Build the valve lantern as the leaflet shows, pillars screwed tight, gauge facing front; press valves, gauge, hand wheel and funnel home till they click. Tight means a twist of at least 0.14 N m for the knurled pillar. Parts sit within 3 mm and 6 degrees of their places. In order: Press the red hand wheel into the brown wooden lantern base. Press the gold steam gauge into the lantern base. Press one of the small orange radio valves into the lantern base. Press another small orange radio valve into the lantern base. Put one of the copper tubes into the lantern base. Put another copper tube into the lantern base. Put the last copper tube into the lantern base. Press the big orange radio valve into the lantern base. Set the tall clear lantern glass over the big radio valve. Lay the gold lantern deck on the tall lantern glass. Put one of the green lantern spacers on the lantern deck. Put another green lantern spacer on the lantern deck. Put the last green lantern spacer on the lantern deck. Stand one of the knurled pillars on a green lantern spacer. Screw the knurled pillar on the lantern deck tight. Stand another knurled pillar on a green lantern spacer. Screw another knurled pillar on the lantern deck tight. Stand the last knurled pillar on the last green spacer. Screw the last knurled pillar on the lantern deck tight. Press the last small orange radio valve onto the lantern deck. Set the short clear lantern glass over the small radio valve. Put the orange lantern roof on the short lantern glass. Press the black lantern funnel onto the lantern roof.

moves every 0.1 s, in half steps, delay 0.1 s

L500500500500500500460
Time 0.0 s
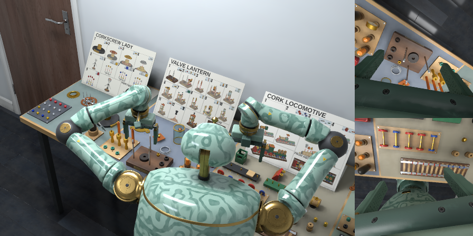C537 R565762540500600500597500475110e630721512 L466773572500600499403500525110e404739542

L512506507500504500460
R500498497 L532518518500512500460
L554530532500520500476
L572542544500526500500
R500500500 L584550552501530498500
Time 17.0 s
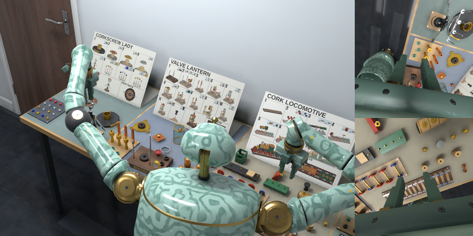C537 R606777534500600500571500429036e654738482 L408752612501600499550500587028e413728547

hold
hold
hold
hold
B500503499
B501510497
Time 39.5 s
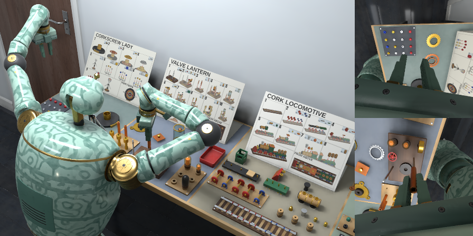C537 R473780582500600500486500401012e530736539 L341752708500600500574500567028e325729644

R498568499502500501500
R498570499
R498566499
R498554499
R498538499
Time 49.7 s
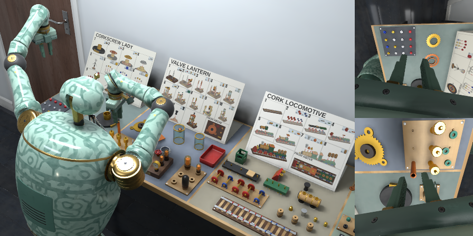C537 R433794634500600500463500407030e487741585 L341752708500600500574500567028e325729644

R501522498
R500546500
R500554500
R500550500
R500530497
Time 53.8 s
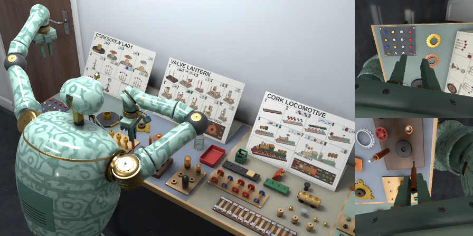C537 R455791592500600500463500407012e520744561 L341752708500600500574500567028e326729644

R500554497
R500538497
R500520497
hold
hold
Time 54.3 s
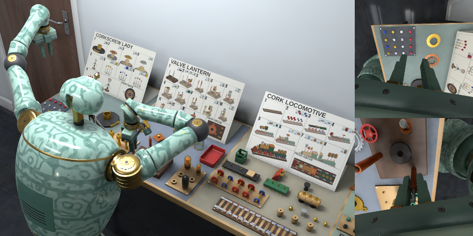C537 R455802592500600500463500407012e521749562 L341752708500600500574500567028e325729644

hold
R500504497500500500534
hold
hold
hold
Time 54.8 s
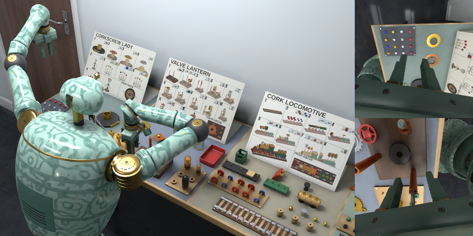C537 R455803591500600500463500407046e521749562 L341752708500600500574500567028e326729644

R500484500
R500460500
R513438497500498500500
R531422494
R560428490500496500500
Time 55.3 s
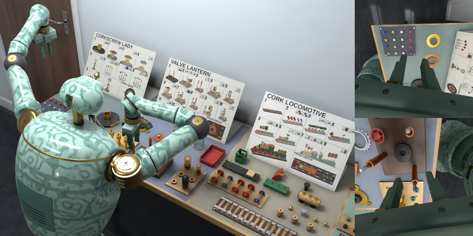C537 R458790591500600501463500407046e522741558 L341752708500600500574500567028e325729644

R591448484500492500500
R607474480500490500500
R613500479498490499500
R613518479498492499500
R612532481498492499500
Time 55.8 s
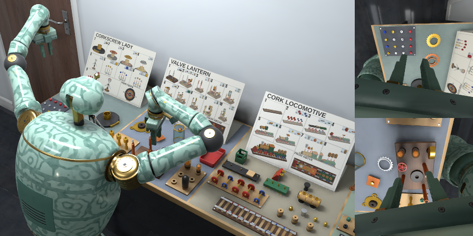C537 R486785586499600501471500404046e533740531 L341752708500600500574500567028e326729644

R608540483498492499500
R603542482500492497500
R589540483500492497500
R570538488500494497500
R545528493
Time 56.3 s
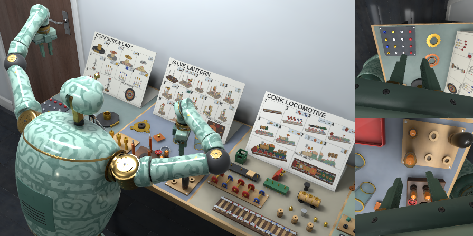C537 R512795582499600500478500402046e537747514 L341752708500600500574500567028e325729644

R518512497
R504502498
hold
hold
R497522500
R499546502
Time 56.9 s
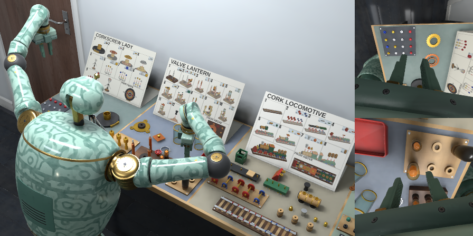C537 R514798582500600500478500402046e537748513 L341752708500600500574500567028e326729644

R500554500
R498550499
R498530499
hold
hold
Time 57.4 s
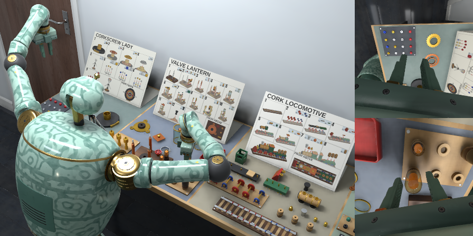C537 R514809582500600500478500402046e538753513 L341752708500600500574500567028e325729644

hold
R498498499500500500460
R498498499500500500460
R498500499500500500471
hold
R501486498
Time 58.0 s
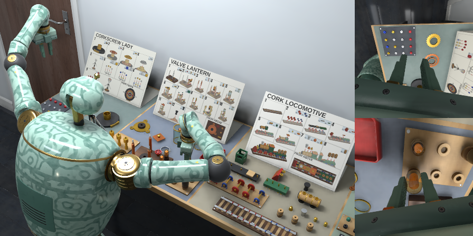C537 R514809582500600500478500402028e538753513 L341752708500600500574500567028e325729644

R501462498
R489436501500498500500
R469418506500496500500
R441422511500492500500
R414438517499488502500
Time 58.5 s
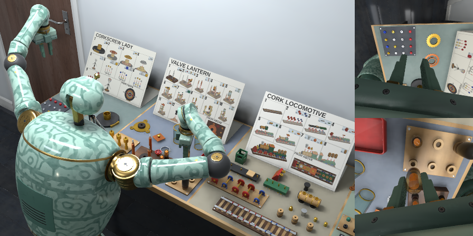C537 R510794583500600501480501402028e536745517 L341752708500600500574500567028e325729644

R398454520499488502500
R390466520500486500500
R386478522500486500500
R383488523500486503500
R398514520500488503500
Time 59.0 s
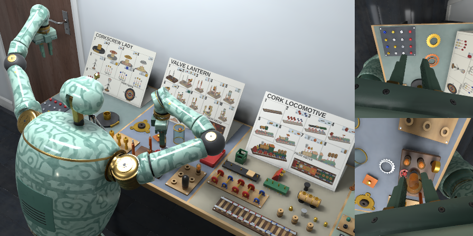C537 R481784589501600500493500400028e530738541 L341752708500600500574500567028e325729644

R427552513500490503500
R458570507
R482568503502498501500
R494548501
R498520499
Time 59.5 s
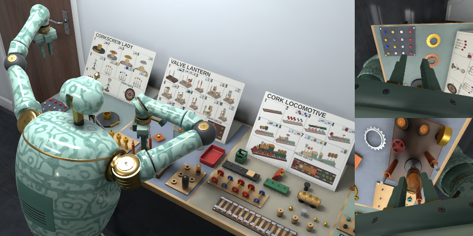C537 R467798592500600500499500400028e527746552 L341752708500600500574500567028e326729644

hold
hold
hold
R500506500
R502514501
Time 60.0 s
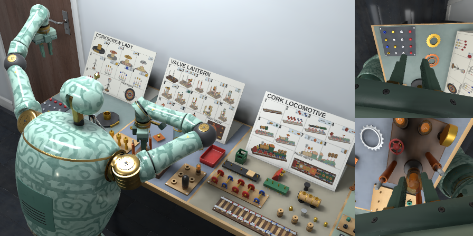C537 R467800592500600500499500400028e527747552 L341752708500600500574500567028e325729644

R502516501
R500514500
R498514499
R498518499
R498522499
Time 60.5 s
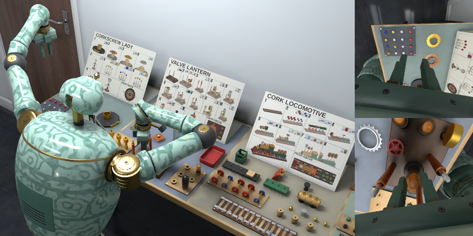C537 R467804592501600500499500400028e527749552 L341752707500600500574500567028e325729644

R500526500
hold
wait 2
R498510499
R498502499
R498498499
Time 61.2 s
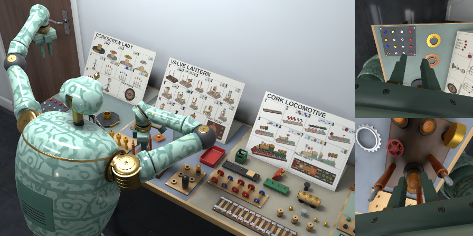C537 R467805592500600500499500400028e527749553 L341752708500600500574500567028e326729644

R498496499
hold
hold
R498496499500500500540
R498496499500500500540
R498496499500500500540
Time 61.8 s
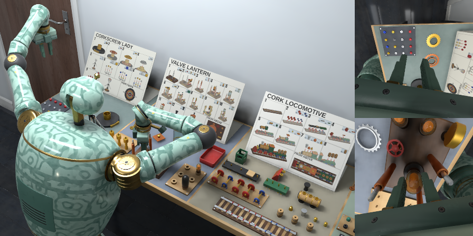C537 R467804592501600500499500400061e527749553 L341752708500600500574500567028e326729644

R501498498499500502513
hold
R500500500
R498486499
R498460499
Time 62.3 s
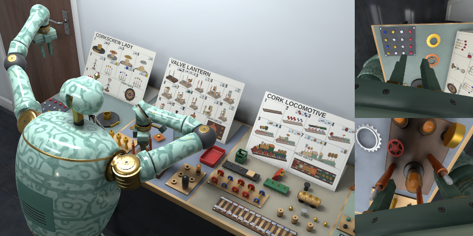C537 R467803592500600500499500400074e527749552 L341752708500600500574500567028e325729644

R500430500
R500406500
R508394506
R520392519
R541418542
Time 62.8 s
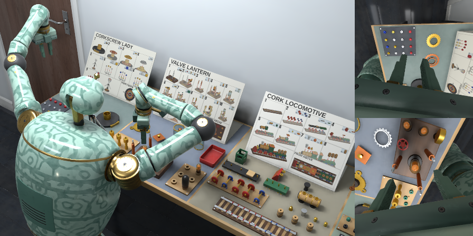C537 R469778594500600500499500400074e525733549 L341752708500600500574500567028e325729644

R565460566
R580496582
R586518587501498498500
R586532584
R583544582
